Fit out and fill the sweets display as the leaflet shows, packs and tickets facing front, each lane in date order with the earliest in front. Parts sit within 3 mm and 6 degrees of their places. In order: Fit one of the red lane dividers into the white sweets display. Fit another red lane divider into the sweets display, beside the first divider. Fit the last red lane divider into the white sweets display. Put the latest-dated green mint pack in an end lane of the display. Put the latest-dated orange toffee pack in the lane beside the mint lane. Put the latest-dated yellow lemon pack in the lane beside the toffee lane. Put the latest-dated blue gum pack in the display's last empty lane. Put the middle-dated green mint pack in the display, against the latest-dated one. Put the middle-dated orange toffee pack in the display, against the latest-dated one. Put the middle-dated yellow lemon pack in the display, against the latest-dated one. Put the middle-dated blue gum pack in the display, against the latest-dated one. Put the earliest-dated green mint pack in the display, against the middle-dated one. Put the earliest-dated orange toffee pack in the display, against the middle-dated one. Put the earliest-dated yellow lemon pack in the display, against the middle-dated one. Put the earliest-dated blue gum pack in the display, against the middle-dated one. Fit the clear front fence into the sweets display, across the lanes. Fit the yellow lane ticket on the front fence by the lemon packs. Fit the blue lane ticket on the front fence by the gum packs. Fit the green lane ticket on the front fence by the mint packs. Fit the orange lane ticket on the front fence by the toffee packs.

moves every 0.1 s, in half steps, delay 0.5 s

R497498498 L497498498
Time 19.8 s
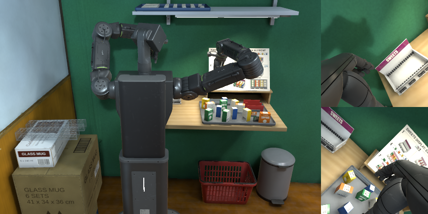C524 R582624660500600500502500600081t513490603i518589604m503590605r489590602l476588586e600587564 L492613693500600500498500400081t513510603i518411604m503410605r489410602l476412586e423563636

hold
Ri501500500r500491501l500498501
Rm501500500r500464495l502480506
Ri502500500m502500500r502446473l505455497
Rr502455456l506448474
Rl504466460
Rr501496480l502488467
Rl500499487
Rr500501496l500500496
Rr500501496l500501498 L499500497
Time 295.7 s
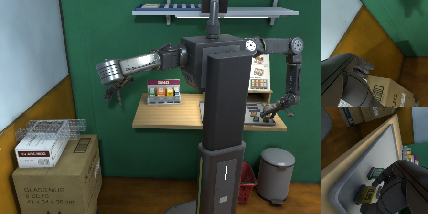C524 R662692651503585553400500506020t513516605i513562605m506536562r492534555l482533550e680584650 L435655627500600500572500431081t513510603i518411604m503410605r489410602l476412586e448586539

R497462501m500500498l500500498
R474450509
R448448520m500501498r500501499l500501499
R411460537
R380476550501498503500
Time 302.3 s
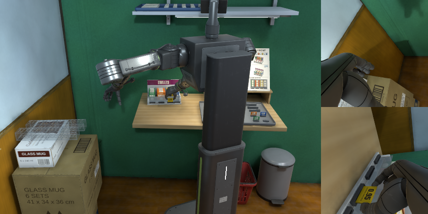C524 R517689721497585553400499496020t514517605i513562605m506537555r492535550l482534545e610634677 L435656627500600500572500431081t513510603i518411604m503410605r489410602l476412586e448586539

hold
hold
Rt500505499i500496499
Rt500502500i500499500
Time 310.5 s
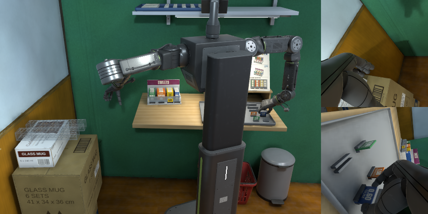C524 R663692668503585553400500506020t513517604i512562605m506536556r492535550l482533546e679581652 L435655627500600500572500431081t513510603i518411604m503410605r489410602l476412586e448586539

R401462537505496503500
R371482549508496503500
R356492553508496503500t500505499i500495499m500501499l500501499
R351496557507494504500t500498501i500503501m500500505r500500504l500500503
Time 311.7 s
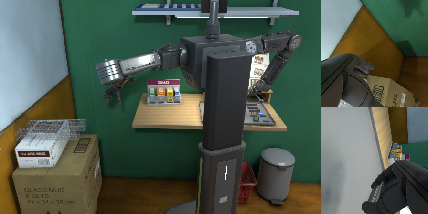C524 R626682684500581558400498502016t513519604i513560605m506537561r492535554l482533548e678577654 L435655627500600500572500431081t513510603i518411604m503410605r489410602l476412586e448586539

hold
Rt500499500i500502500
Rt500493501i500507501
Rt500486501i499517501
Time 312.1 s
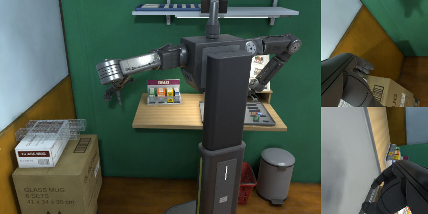C524 R620681686498581559400497501017t513519605i513560605m505537562r492535555l482533549e679581653 L435655627500600500572500431081t513510603i518411604m503410605r489410602l476412586e448586539

Rt500476500i500523500
Rt500477498i500520498
hold
Rt500492498i500506498
Ri500503499
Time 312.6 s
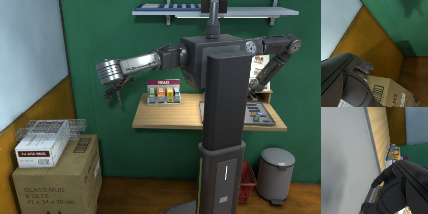C524 R619681686498581559400497501026t513513605i513567607m505537562r492534555l482533549e679581653 L435655627500600500572500431081t513510603i518411604m503410605r489410602l476412586e448586539

hold
hold
R508498498494522501500t500505501i500493500
R518496498490546501500t500509500i500488496
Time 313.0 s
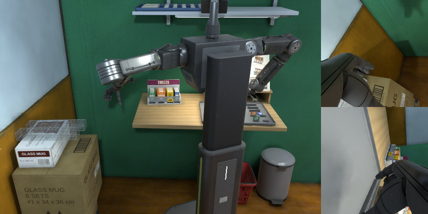C524 R619681686498581559400497501058t513491604i513587605m505537562r492534555l482533549e679581653 L435655627500600500572500431081t513510603i518411604m503410605r489410602l476412586e448586539

R529496496484572502500t500512495i500489494
R538498494483588503500t500513488i500490487
R543498493481598507500t500512487i500490490
R546500492480602508500t500508491i500496494
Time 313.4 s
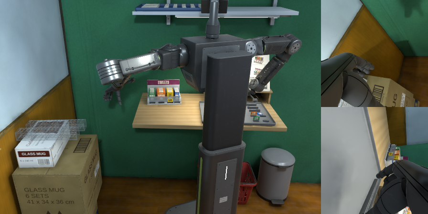C524 R620681686499581559400497504059t513490604i513587605m505537562r492534555l482533549e679581653 L435655627500600500572500431081t513510603i518411604m503410605r489410602l476412586e448586539

R546498492482604512500i500497498
R548500493484604513500t500501499i500500499
R549498494487604516500t500503500i501496499m500500498r500500499
R549498494491604518500t500501500i500499500m501500500r499500500
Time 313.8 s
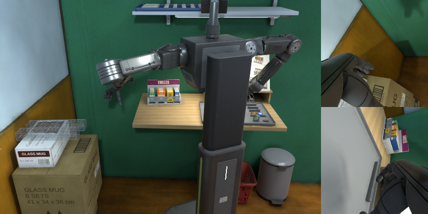C524 R625681685521586546412496547034t513507595i513570593m505537562r492534555l482533549e679581653 L435655627500600500572500431081t513510603i518411604m503410605r489410602l476412586e448586539

R549498494492604519500m500500501
R549498494497604519500m500500501
R549498494499604519500
R552498494504604519500
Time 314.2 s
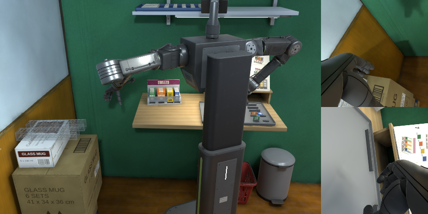C524 R634681684534592521453498588029t513511591i513567591m505537562r492534555l482533549e679583652 L435655627500600500572500431081t513510603i518411604m503410605r489410602l476412586e448586539

R552498494507604519500
R552498494509604518500
R552498494512604518500
R552498491515604517500
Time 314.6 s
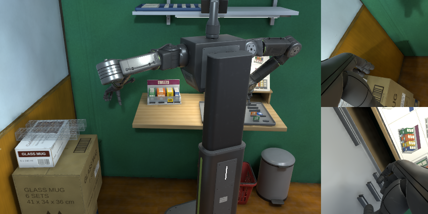C524 R642681682528596499509499600027t513512591i513567592m505537563r491534555l482533550e679585652 L435655627500600500572500431081t513510603i518411604m503410605r489410602l476412586e448586539

R549500492517606514500
R544506491519604511500
R543522493517594507500
R540540493516578506500
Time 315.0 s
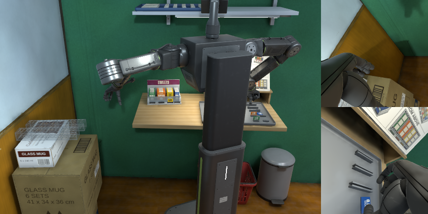C524 R648681681515598490557499582027t513512591i513567592m505537562r491534555l482533550e679584652 L435655627500600500572500431081t513510603i518411604m503410605r489410602l476412586e448586539

R531566494511552502500
R518580495
R508564496
R502536497
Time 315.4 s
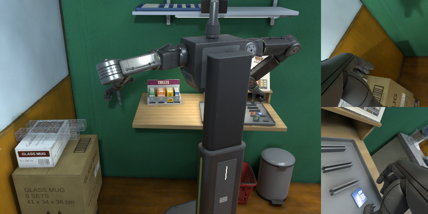C524 R657682679502600496595500531027t513512591i513567592m505537562r491534555l482533550e679584653 L435655627500600500572500431081t513510603i518411604m503410605r489410602l476412586e448586539

hold
hold
hold
hold
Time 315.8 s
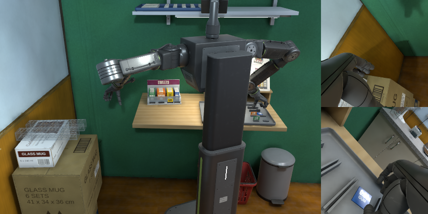C524 R660694679500600500600500508028t513512591i513567592m505537562r491534555l482533550e678594651 L435655627500600500572500431081t513510603i518411604m503410605r489410602l476412586e448586539

R502520501
R502538501
R502536501
hold
hold
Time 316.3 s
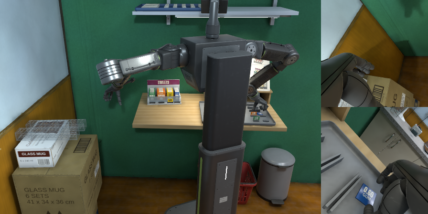C524 R660695678500600500600500508028t513512591i513567592m505537562r491534555l482533550e678596651 L435655627500600500572500431081t513510603i518411604m503410605r489410602l476412586e448586539

R499502497
hold
hold
Rt501505500i501495500
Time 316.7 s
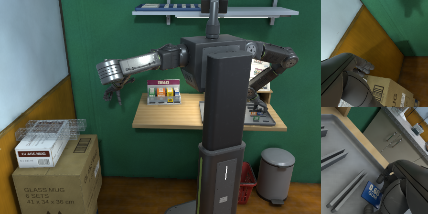C524 R661700679500600500600500508028t513512591i513567591m505537562r491534555l482533550e677600650 L435655627500600500572500431081t513510603i518411604m503410605r489410602l476412586e448586539

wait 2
R500502500t500503500i500495500
Ri500495500
Rt499500500
Rt500496500i501495501
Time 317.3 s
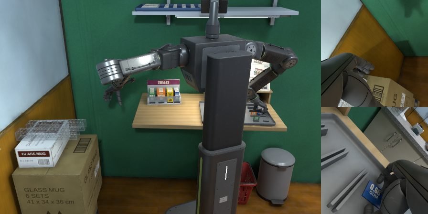C524 R661700679500600500600500508025t513513591i513566591m505537562r491534555l482533550e677600650 L435655627500600500572500431081t513510603i518411604m503410605r489410602l476412586e448586539

Ri501496501
Ri501496500
Ri501495500
Ri500495500
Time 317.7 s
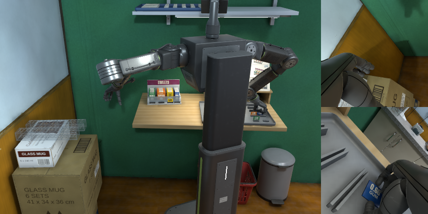C524 R661700679501600500600499508019t513517591i514560591m505537562r491534555l482533550e677600650 L435655627500600500572500431081t513510603i518411604m503410605r489410602l476412586e448586539

Ri500495500
Ri500498500
Rt500503500m500500499
Rt500505499i500497498m500500497r500500498l501500498
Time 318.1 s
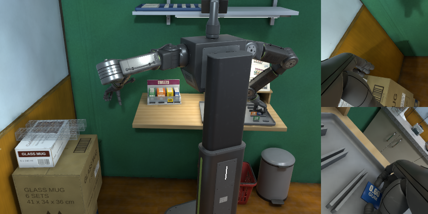C524 R661700679501600500600499508021t513513590i515556591m505537562r491534555l482533550e677600650 L435655627500600500572500431081t513510603i518411604m503410605r489410602l476412586e448586539

hold
Rt500504499i501495498m500500497r500500497
Rm500500497l500500498
Rr500500498
hold
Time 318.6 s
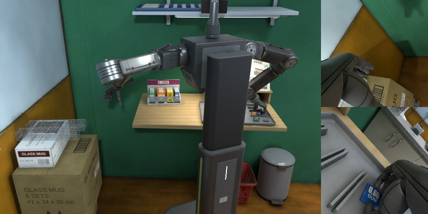C524 R660700679500600500600500508019t513515591i515555591m505537561r491534555l482533549e677600650 L435655627500600500572500431081t513510603i518411604m503410605r489410602l476412586e448586539

Rm500500497r500500498l501501498
hold
hold
Rm500501499r500501498l500500499
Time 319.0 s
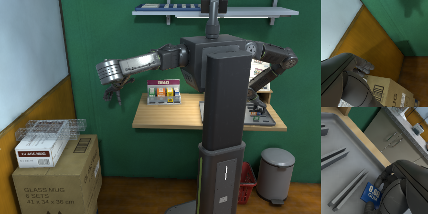C524 R660700679500600500600500508018t513516591i515556592m505537557r491533552l482533546e677600650 L435655627500600500572500431081t513510603i518411604m503410605r489410602l476412586e448586539

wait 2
R503500499
R503496499
R503492499
R501488498
R501484498
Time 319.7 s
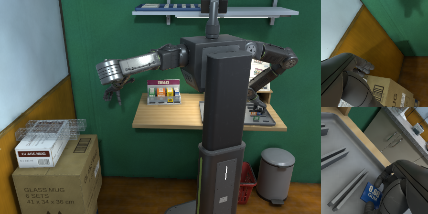C524 R660700679500600500600500508018t513516591i515556592m505538554r492534549l482534544e677600650 L435655627500600500572500431081t513510603i518411604m503410605r489410602l476412586e448586539

R499482497
R500478500
R500476500
R500480500
hold
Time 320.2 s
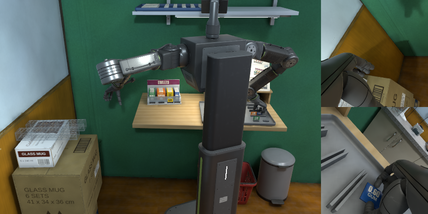C524 R661699679500600500600500508018t514516591i515556592m505538554r492534549l482534544e678599650 L435655627500600500572500431081t513510603i518411604m503410605r489410602l476412586e448586539

R501494498
hold
hold
hold
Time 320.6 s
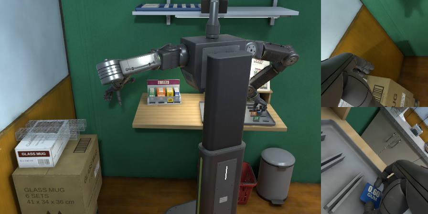C524 R660696679500600500600500508018t514516591i515556592m505538554r492534549l482534544e678596651 L435655627500600500572500431081t513510603i518411604m503410605r489410602l476412586e448586539

R501488496500496500500
R502476494500490500500
R502476489500474500500
R502482489500458500500
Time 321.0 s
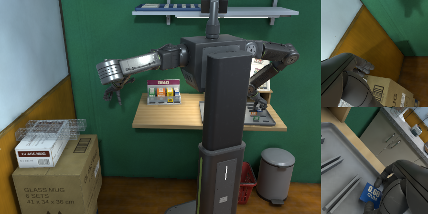C524 R661695679500600500600500508018t514516591i515556592m505538554r492534549l482534544e678595651 L435655627500600500572500431081t513510603i518411604m503410605r489410602l476412586e448586539

R503490488499446502500
R504494486499440502500
R506494484502436501500
R505496482500434500500
R503496481500434500500
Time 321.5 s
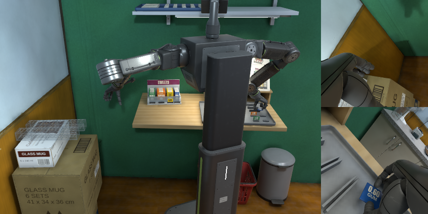C524 R661692678500600500599500517018t514516591i515556592m505538554r492534549l482534544e679590652 L435655627500600500572500431081t513510603i518411604m503410605r489410602l476412586e448586539

R503498481500434500500
R503498481500432500500
R503498481499432502500
R504498483499434502500
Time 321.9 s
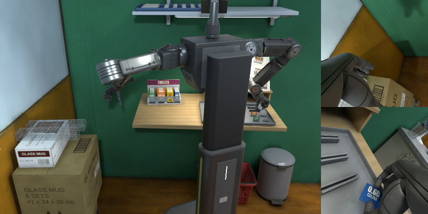C524 R661691676500600500587500549018t514516591i515556592m505538554r492534549l482534544e679584652 L435655627500600500572500431081t513510603i518411604m503410605r489410602l476412586e448586539

R504498483499434502500
R506500484502434501500
R506502484502436501500
R503514485500444500500
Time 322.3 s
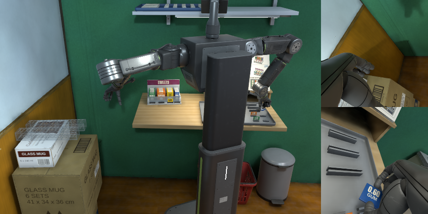C524 R662690673500600500563500578018t514516591i515556592m505538554r492534549l482534544e679579652 L435655627500600500572500431081t513510603i518411604m503410605r489410602l476412586e448586539

R503524485500458500500
R502522489500474500500
hold
hold
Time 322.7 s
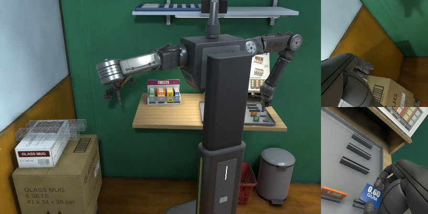C524 R663690671500600500529500596018t514516591i515555592m505538554r492534549l482534544e679576653 L435655627500600500572500431081t513510603i518411604m503410605r489410602l476412586e448586539

hold
hold
R500510500
R500520500
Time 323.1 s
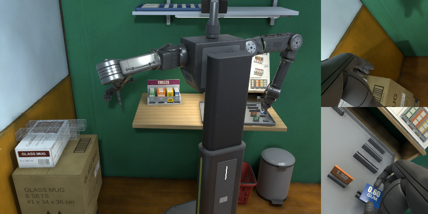C524 R663693669500600500507500600018t514516591i515556592m505538554r492534549l482534544e679578652 L435655627500600500572500431081t513510603i518411604m503410605r489410602l476412586e448586539

R500524500
R498520499
R500512500
hold
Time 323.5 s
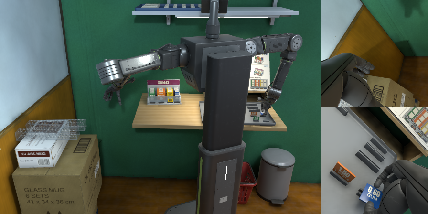C524 R663694669500600500506500600018t514516591i515556592m505538554r492534549l482534544e679579652 L435655627500600500572500431081t513510603i518411604m503410605r489410602l476412586e448586539

hold
hold
R500500500
R501498503
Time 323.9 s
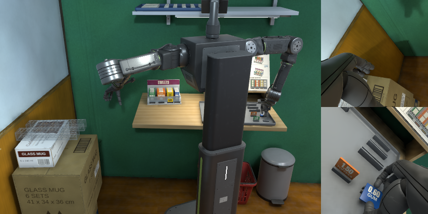C524 R663697669500600500506500600018t514516591i515556592m505538554r492534549l482534544e680582651 L435655627500600500572500431081t513510603i518411604m503410605r489410602l476412586e448586539

R499500504t499502498i501494498r500501499
R501502506
hold
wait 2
Rt499501499i500497499
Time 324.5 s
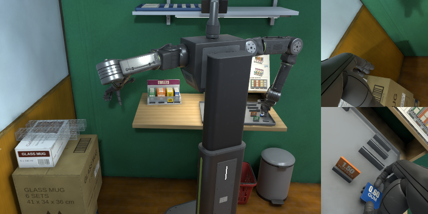C524 R663697669500600500506500600018t514516591i515556592m505538554r492534549l482534544e680582651 L435655627500600500572500431081t513510603i518411604m503410605r489410602l476412586e448586539

Rt500500501i500499500
Rt500499500i500501500
Rt500498500i500502500
Rt500497500i500503500
Rt500496500i500504500
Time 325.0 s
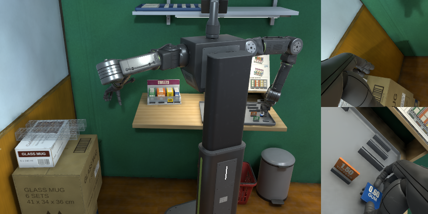C524 R663698670500600500506500600018t513516591i515556592m505538554r492535548l482534544e680582651 L435655627500600500572500431081t513510603i518411604m503410605r489410602l476412586e448586539

Rt500493502i499511500m500499504r500500501l500499503
Rt498496500i498509499m500500505r500499505
Rt499499499m500500505
Rt500502498m500500504
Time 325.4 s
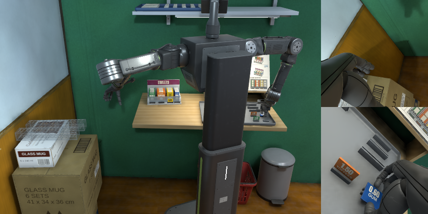C524 R663698670500600500506500600020t513515591i515557592m505538554r492535548l482534544e680582651 L435655627500600500572500431081t513510603i518411604m503410605r489410602l476412586e448586539

Rt501502499m500499503r500500503l500500501
Rr500500502l500500501
Rl500500501
Rm500500501r500500501l501500501
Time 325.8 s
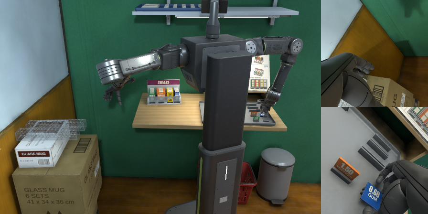C524 R663698670500600500506500600031t512509591i513567591m505537559r492534552l482533547e680583651 L435655627500600500572500431081t513510603i518411604m503410605r489410602l476412586e448586539

Rl501500501
Rl500500501
R500492500l500500501
R500482500l500500501
R498466499
R498452499
R500442500
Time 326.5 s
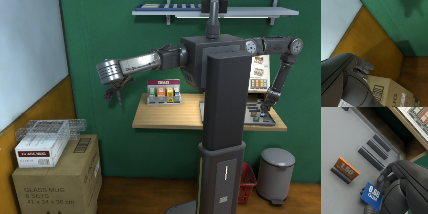C524 R663698670500600500506500600029t513511590i513567591m505536562r492534555l482533549e680583651 L435655627500600500572500431081t513510603i518411604m503410605r489410602l476412586e448586539

R501436498
R501444498
hold
R498484499
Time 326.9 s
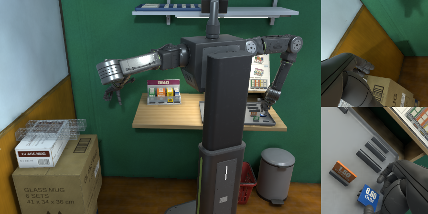C524 R663693670500600500506500600029t513511590i513567591m505536562r492534555l482533550e679578652 L435655627500600500572500431081t513510603i518411604m503410605r489410602l476412586e448586539

hold
hold
hold
B498497501
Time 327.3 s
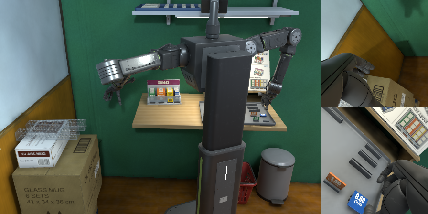C524 R663684670500600500506500600029t513511590i513567591m505536562r492534555l482533550e677569655 L435655627500600500572500431081t513510603i518411604m503410605r489410602l476412586e448586539

B493487503
B487474506
B481462509
B476454512
B474450513
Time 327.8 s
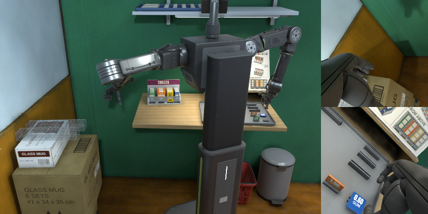C524 R663684670500600500506500600029t513511590i513567591m505536562r492534555l482533550e677568655 L435655627500600500572500431081t513510603i518411604m503410605r489410602l476412586e448586539

B475450512
B477455511
B482465509
B488477506
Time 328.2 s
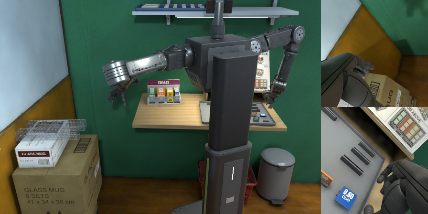C524 R672683670500600500504500600029t513511590i513567591m505536562r492534555l482533550e687569655 L445656624501600500573499432081t513510603i518411604m503410605r489410602l476412586e460586536

hold
R493496500
hold
hold
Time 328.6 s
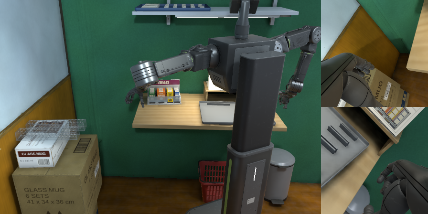C524 R696684672499600500500500600029t513511590i513567591m505536562r492534555l482533550e711568658 L471655616500600500576500435081t513510603i518411604m503410605r489410602l476412586e490586529

hold
hold
hold
hold
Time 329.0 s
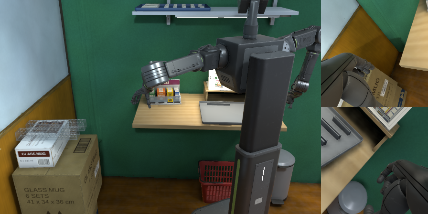C524 R699684672500600500499500600029t513511590i513567591m505536562r492534555l482533550e714568658 L475655615500600500577500436081t513510603i518411604m503410605r489410602l476412586e493586528

hold
hold
Rt501499503i500503504
Rt503493510i499509511
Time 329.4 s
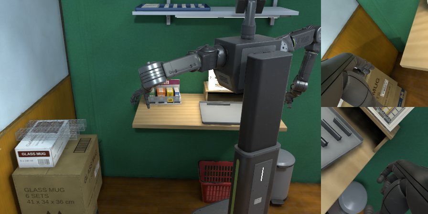C524 R699684672500600500500500600029t513511590i513567591m505536562r492534555l482533550e714568658 L474655615500600500577500436081t513510603i518411604m503410605r489410602l476412586e492586528

Rt500486513i499517513
Rt498481510i500515509
Rt499486504i501511502
Rt499492500
